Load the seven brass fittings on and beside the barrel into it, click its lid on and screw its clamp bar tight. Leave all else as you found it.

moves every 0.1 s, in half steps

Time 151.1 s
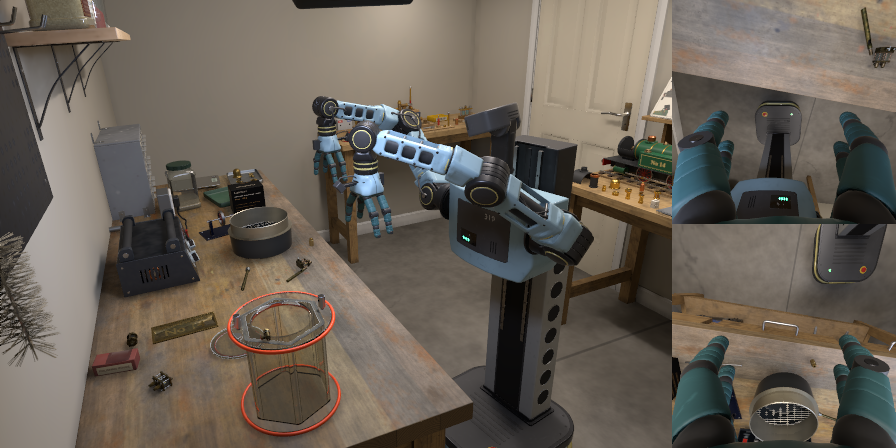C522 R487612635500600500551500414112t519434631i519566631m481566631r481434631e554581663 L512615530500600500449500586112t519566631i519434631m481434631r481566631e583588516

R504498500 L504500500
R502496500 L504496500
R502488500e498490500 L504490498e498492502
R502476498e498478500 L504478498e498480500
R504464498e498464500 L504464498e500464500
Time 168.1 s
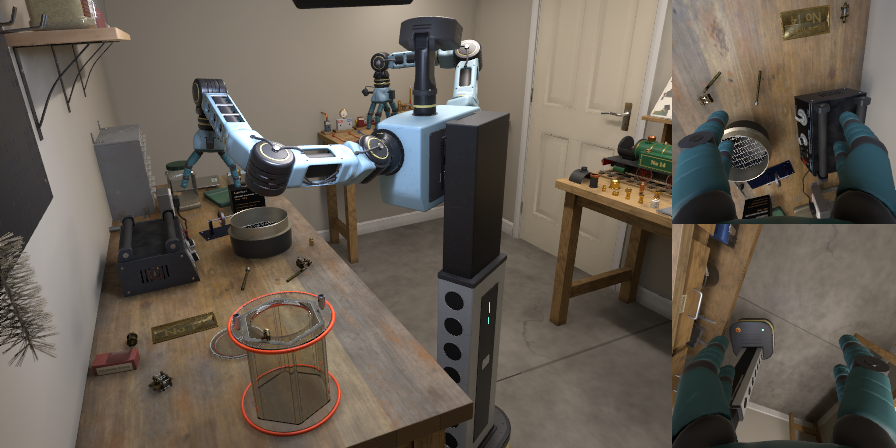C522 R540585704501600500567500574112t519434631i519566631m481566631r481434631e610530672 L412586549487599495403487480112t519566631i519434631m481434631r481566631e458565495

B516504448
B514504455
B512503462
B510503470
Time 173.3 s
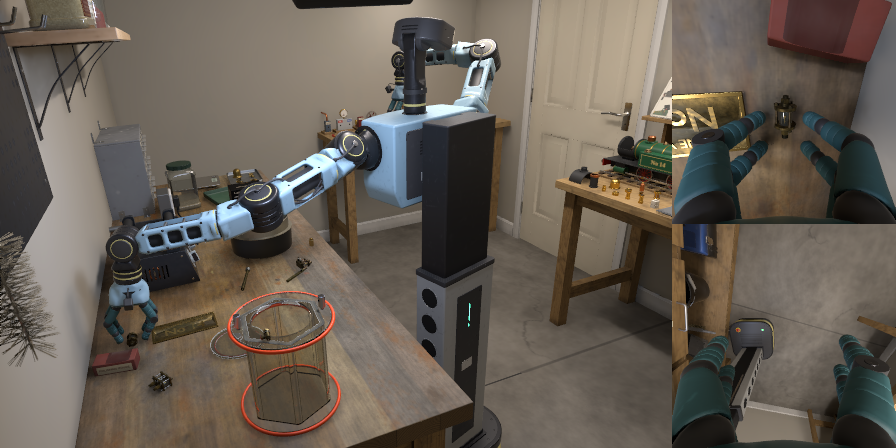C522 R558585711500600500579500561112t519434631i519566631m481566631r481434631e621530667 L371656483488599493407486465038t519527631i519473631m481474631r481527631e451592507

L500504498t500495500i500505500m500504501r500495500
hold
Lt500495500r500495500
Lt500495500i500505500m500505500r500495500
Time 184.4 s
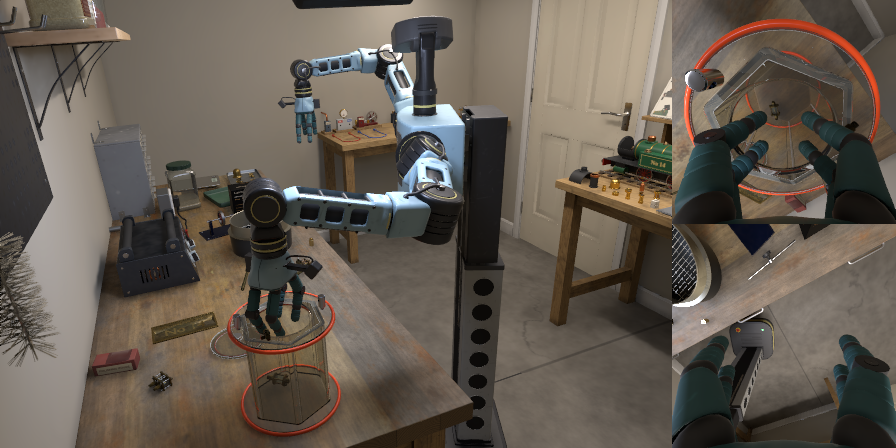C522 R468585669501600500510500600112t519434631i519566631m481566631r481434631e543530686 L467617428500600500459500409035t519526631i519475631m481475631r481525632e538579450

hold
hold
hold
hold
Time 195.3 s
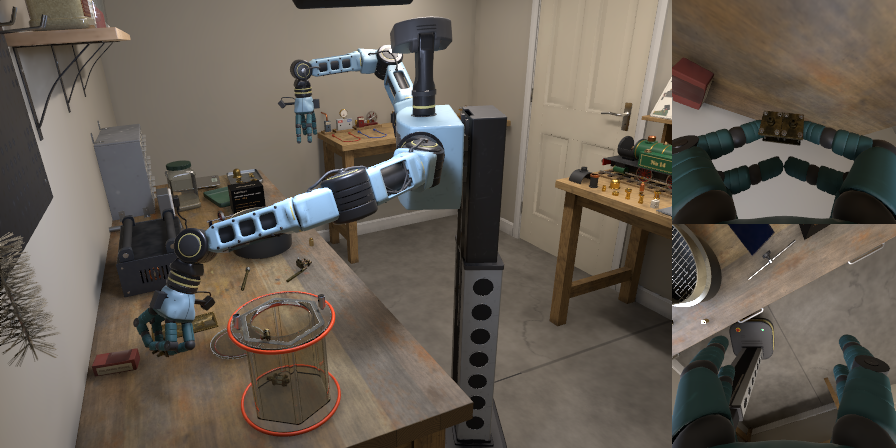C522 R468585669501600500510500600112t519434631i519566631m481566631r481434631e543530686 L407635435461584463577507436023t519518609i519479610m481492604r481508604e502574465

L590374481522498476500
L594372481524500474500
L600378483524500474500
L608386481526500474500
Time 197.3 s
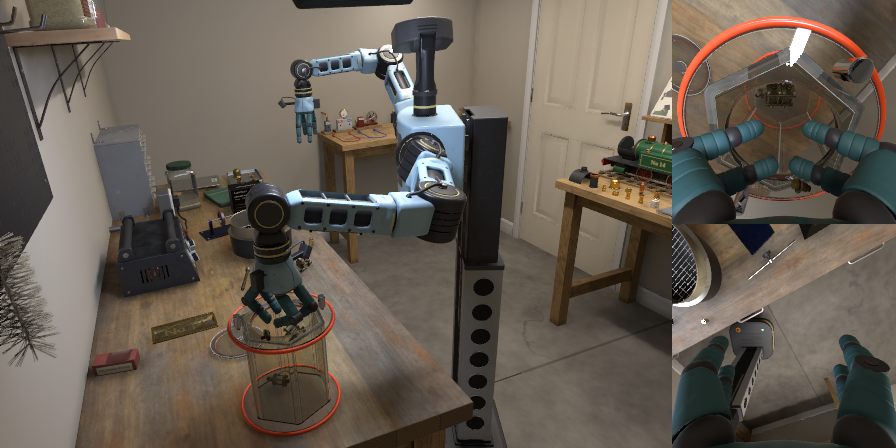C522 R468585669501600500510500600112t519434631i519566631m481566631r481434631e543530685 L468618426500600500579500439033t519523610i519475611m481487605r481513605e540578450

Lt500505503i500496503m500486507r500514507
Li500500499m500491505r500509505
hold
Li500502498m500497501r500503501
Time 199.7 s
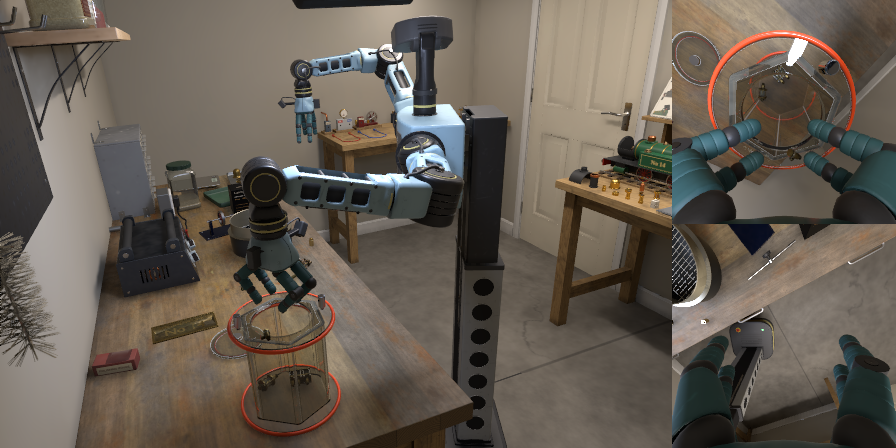C522 R468585669501600500510500600112t519434631i519566631m481566631r481434631e543530685 L468607425500600500583500444040t519528613i519472612m481472612r481528612e538571450

Le504472502
Le506466504
Le508458506
Le506450508
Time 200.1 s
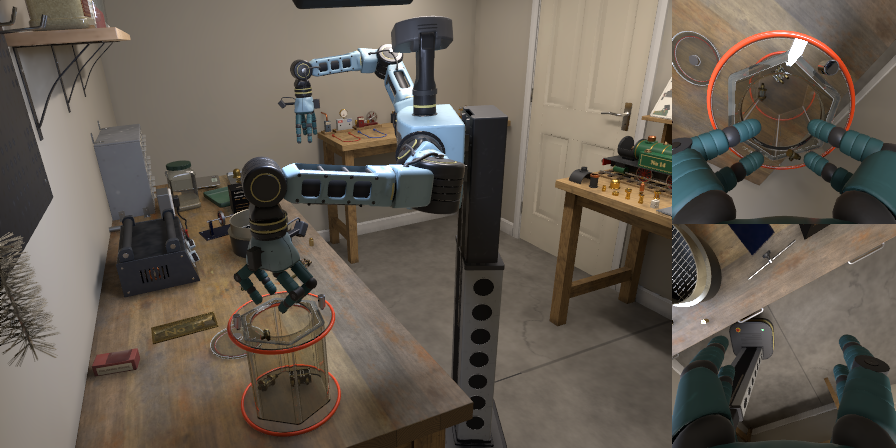C522 R468585669501600500510500600112t519434631i519566631m481566631r481434631e543530685 L468608425500600500583500444040t519528613i519472612m481472612r481528612e539566450

L502496502e506442512
Le500432516
Le496424522
L502498502e490418528
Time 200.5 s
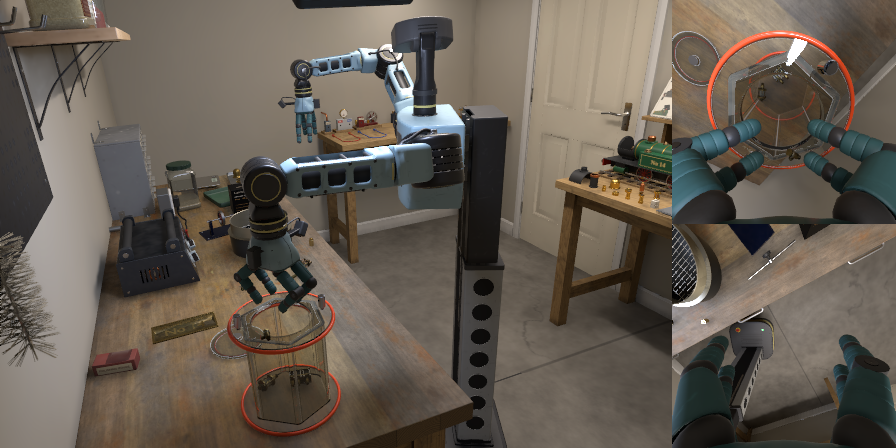C522 R468585669501600500510500600112t519434631i519566631m481566631r481434631e543530685 L468607425500600500583500444040t519528613i519472612m481472612r481528612e540556453

Le484416534
Le478418540
L502496498500494502500t500497497i500503497m500503497r500497497e472426542
L500488486498468502500e470446534
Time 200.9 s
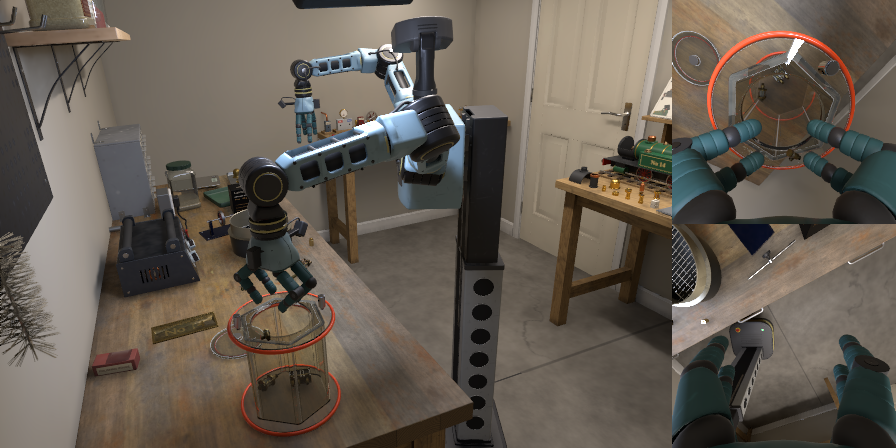C522 R468585669501600500510500600112t519434631i519566631m481566631r481434631e543530685 L468607425500600500584500445037t519527611i519473611m481473611r481527611e537543458

L500482470496442502500
L500486460494420502500t500496499i500504499m500504499r500496499
L500492454494412500500t500498499i500503499m500503499r500497499
L499498452494410500500t500493496i500511494m500511494r500489494
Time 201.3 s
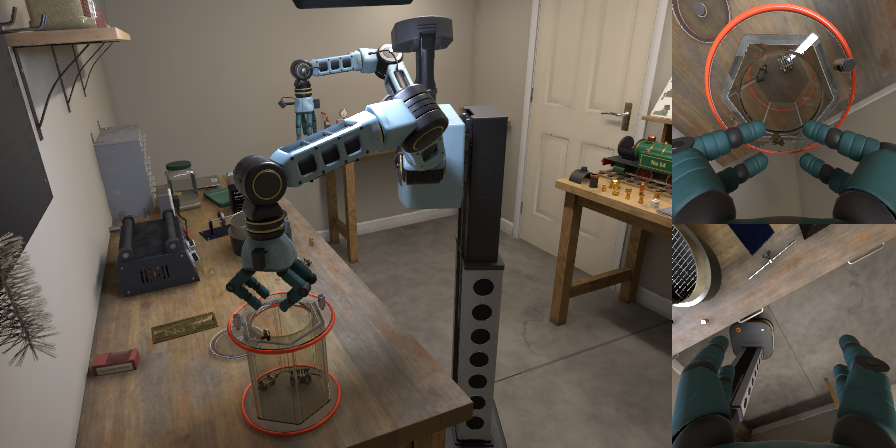C522 R468585669501600500510500600112t519434631i519566631m481566631r481434631e543530685 L467606419500600497599499484030t519523609i519477609m481477609r481523609e532539461

L498500454494410500500t500496498i500504498m500505498r500495498
L498502456494412502500t500500501i500499501m500499501r500501501
L500502458494418502500t500502502
L500500466494434502500i500497502
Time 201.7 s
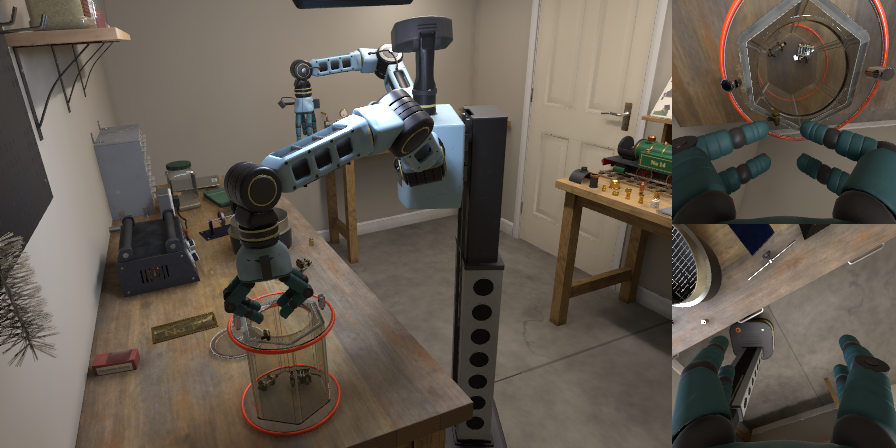C522 R468585669501600500510500600112t519434631i519566631m481566631r481434631e543530685 L467606412502600495597499526026t519521609i519479608m481480608r481520608e526540462

L502500476496452500500
hold
L502498496498488500500
hold
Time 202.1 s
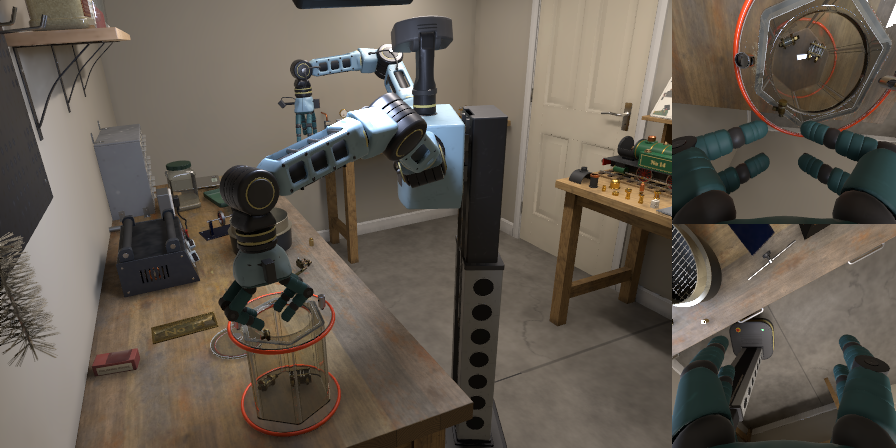C522 R468585669501600500510500600112t519434631i519566631m481566631r481434631e543530685 L467606409503600494589500546027t519522609i519478609m481478609r481522609e523542462

hold
hold
L500514500500510502500
L496532500500518502500
L496550498500522500500
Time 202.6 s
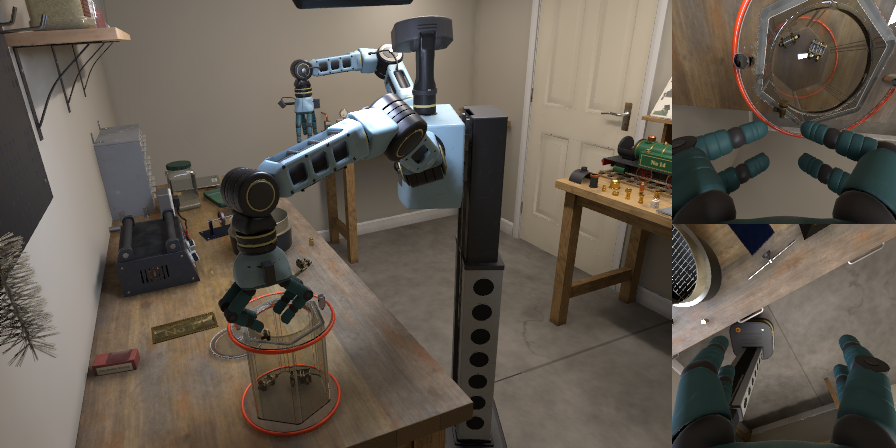C522 R468585669501600500510500600112t519434631i519566631m481566631r481434631e543530685 L466608409503600494591500542027t519522609i519478609m481478609r481522609e523542462

L496556498500520500500
L500548498500514500500
L502536500
hold
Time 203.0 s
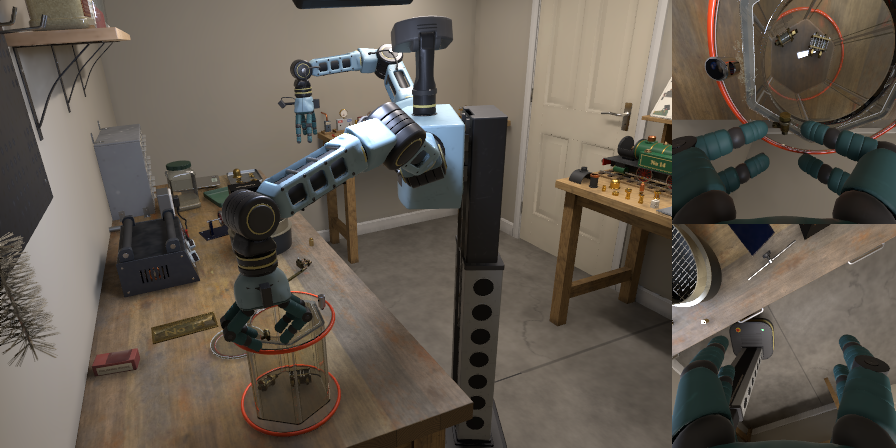C522 R468585669501600500510500600112t519434631i519566631m481566631r481434631e543530685 L466616408502600494594500534027t519522609i519478609m481478609r481522609e522546461

hold
L502502502
Lt500495500i500505500m500505500r500495500
hold
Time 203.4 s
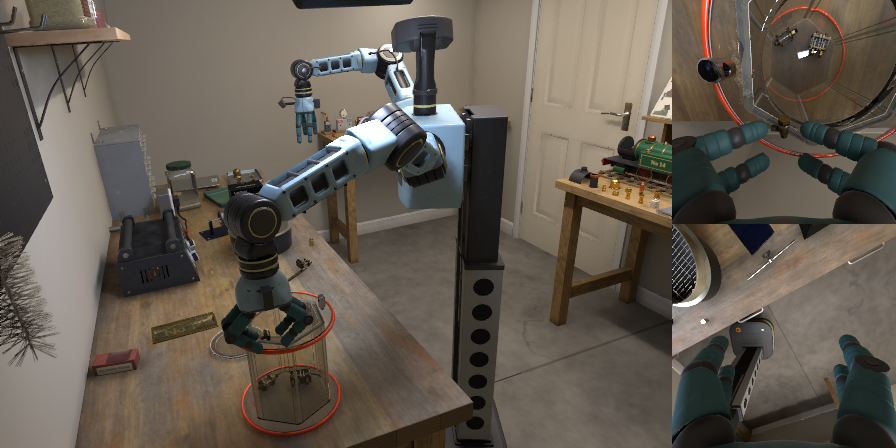C522 R468585669501600500510500600112t519434631i519566631m481566631r481434631e543530685 L466617409502600494594500534025t519521609i519479609m481479609r481521609e522546460

Lt500495500m500505500r500495500
Lt500496501i500504501m500505500r500495500
Lt500496501i500504501m500505500r500495500
Lt500496501i500504501m500505500r500495500
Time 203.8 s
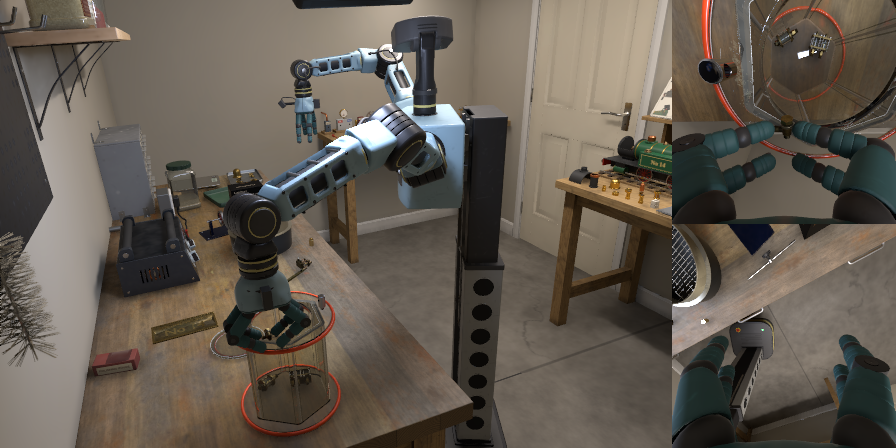C522 R468585669501600500510500600112t519434631i519566631m481566631r481434631e543530685 L466617409502600494594500534013t519514609i519485609m481485609r481515609e522546460

Lt500499500i500500501m500505500r500495500
Lt500501500i500499500m500505500r500495500
Lm500505500r500495500
Lm500505500r500495500
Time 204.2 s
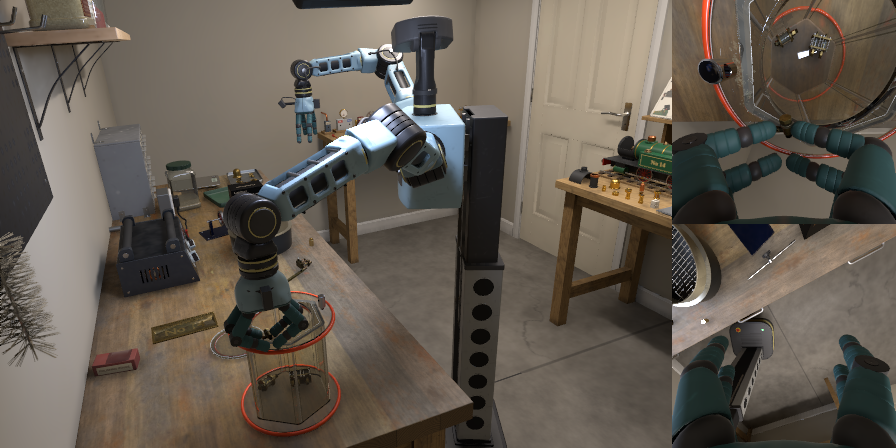C522 R468585669501600500510500600112t519434631i519566631m481566631r481434631e543530685 L465617409502600494594500534012t519513608i519485608m481491609r481509609e522546460

Lm500505500r500495500
Lt500498499i500504498m500503497r500497497
Lm500502497r500498497
Lt500497499m500503497r500497497
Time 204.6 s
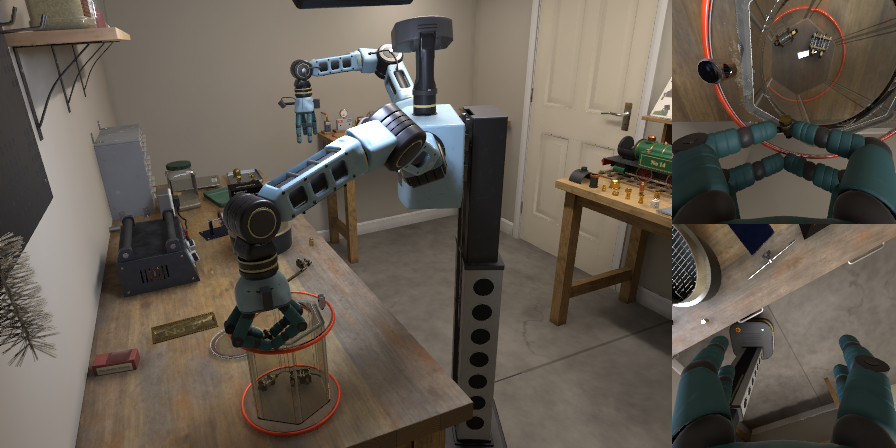C522 R468585669501600500510500600112t519434631i519566631m481566631r481434631e543530685 L466617409502600494594500534010t519513608i519487607m481494608r481506608e522546460

L504498500i500503499
L502496500
L504492500t500498499i500503499m500503498r500497498
L502486500i500504498m500504497r500496497
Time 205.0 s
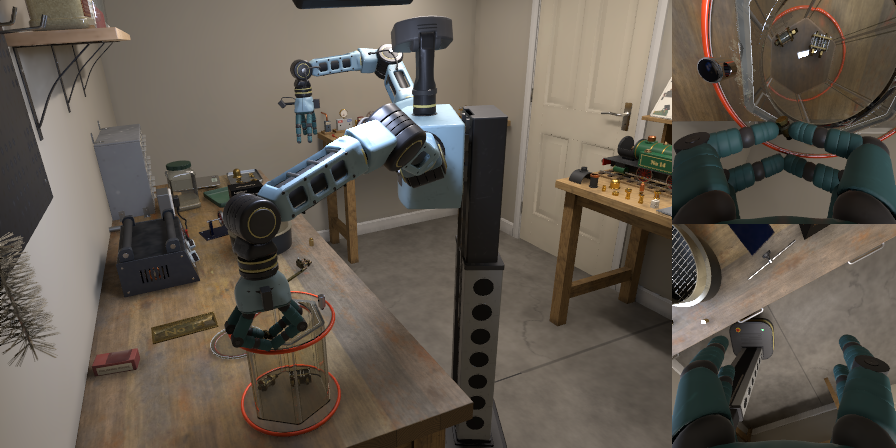C522 R468585669501600500510500600112t519434631i519566631m481566631r481434631e543530685 L466617408502600494594500534007t519511608i519488608m481494608r481506608e522546460

L502478502t500497499i500505497m500505497r500495497
L502464502i500506497
L502454504i500506496m500506496r500494496
L504462502t500496498i500507495r500493495
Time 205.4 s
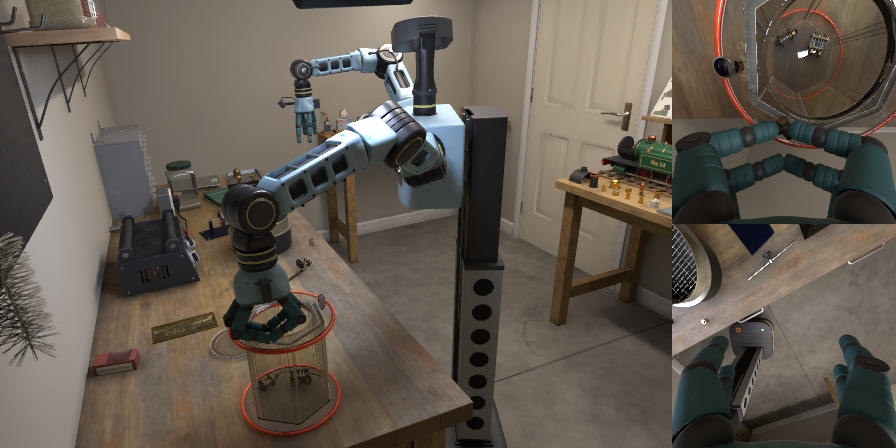C522 R468585669501600500510500600112t519434631i519566631m481566631r481434631e543530685 L465612408502600494594500534006t519511608i519488608m481494608r481506608e522544461

L504476502i500508494m500507495
Li500509494m500508495r500492495
Lt500496498i500510493m500509494r500492494
hold
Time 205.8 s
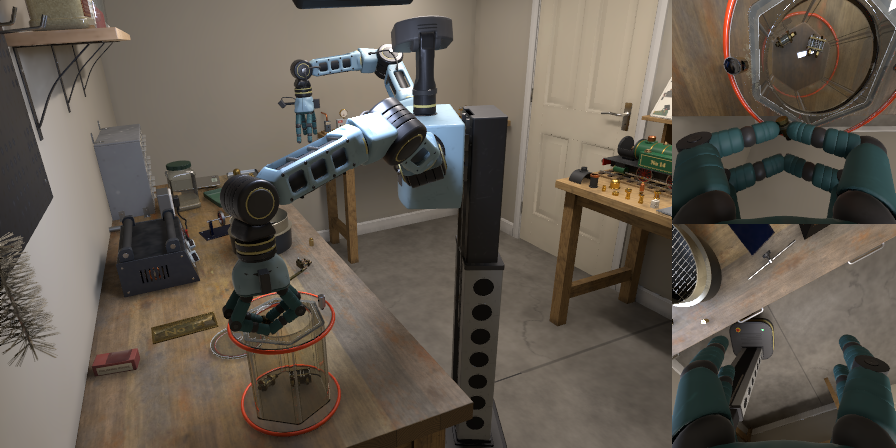C522 R468585669501600500510500600112t519434631i519566631m481566631r481434631e543530685 L466610408502600494594500534005t519510607i519488609m481495608r481505608e522544461

hold
L504498506500506500500
L504498512500516500500
L506496522502530500500
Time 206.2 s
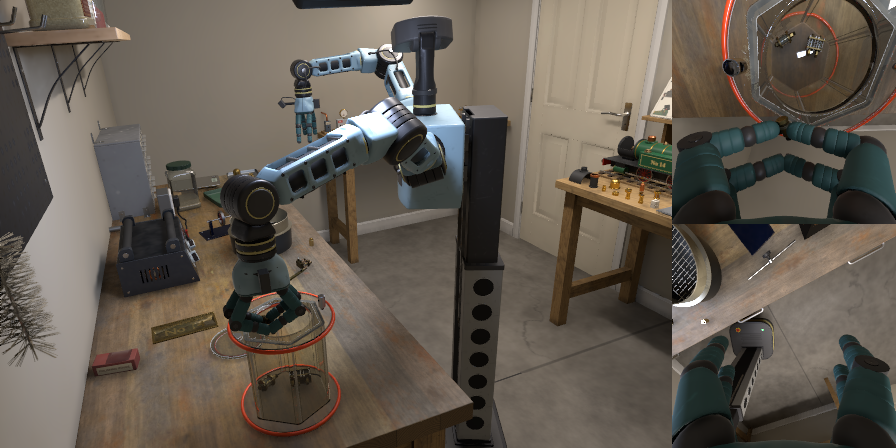C522 R468585669501600500510500600112t519434631i519566631m481566631r481434631e543530685 L466610409502600494595500532005t519510607i519488609m481495608r481505608e523543461

L506494532502544500500
L508494540504556500500i500510491r500491494
L508492546504564500500t500495498i500511490m500509493r500490493
L507494548506566498500t500494497i500513488m500511491r500488491
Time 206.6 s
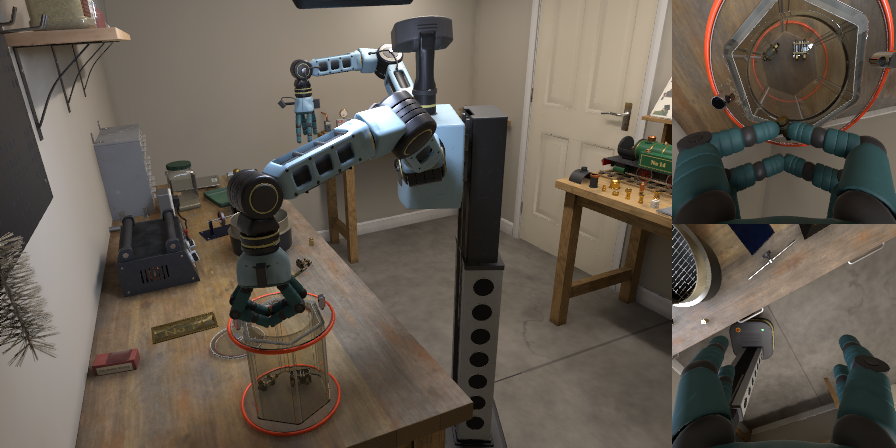C522 R468585669501600500510500600112t519434631i519566631m481566631r481434631e543530685 L466609414500600495600500504005t519509607i519488609m481495608r481505608e527540461

L507494548506568498500t500493496i500515486m500513489r500487489
L508494546506568498500t500493496i500516485m500514488r500486488
L508498546506568500500t500493496i500517483m500515487r500485487
L508516542506562500500i500516485
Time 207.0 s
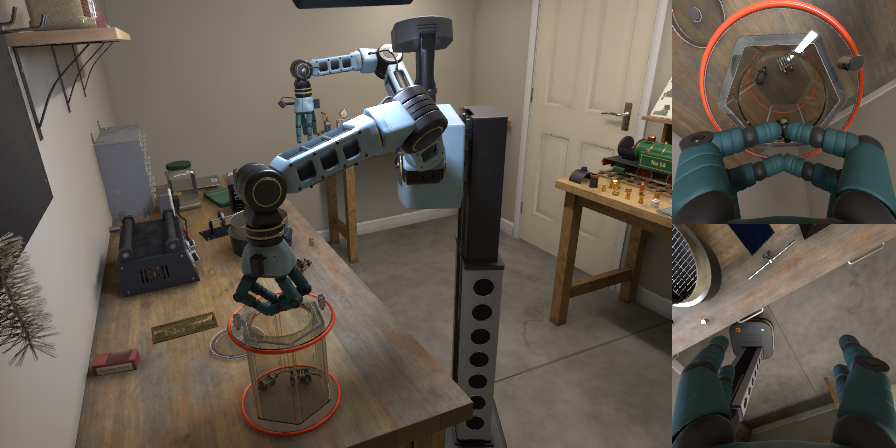C522 R468585669501600500510500600112t519434631i519566631m481566631r481434631e543530685 L467609421500600498594500467002t519509607i519491607m481495608r481505608e532539461

L506536538504552500500t500492495m500516486r500484486
L506552526504534498500t500491494i500516484
L504556514m500517485r500484485
L504548506500506500500
